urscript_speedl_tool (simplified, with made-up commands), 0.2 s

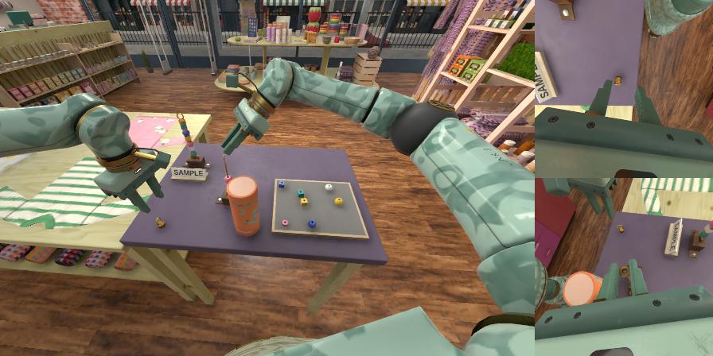R -105 274 397, -67 70 -26, -36 0 93, 17. L -289 357 284, 0 100 -1, -28 -1 -96, 38. Base. Camera 1471, 0 70 71, 100 0 0

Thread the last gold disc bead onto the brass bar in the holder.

right: speedl(in_tool([0.021, 0.017, 0.039, 0.00, 0.00, 0.00]), a=5)
right: rq_move(223)
left: speedl(in_tool([0.000, 0.000, 0.000, 0.00, 0.00, 0.00]), a=5)
left: rq_move(167)
set_base([0.000, 0.000, 0.00])
